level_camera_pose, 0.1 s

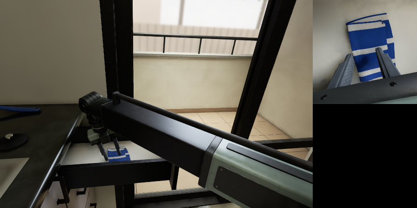R -162 515 563, 21 97 8, 91 -22 36, 44. Camera 1236, 2 43 90, 100 -5 0
R459629391521597508591478536044

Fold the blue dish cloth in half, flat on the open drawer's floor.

R459625391521598508591478536044
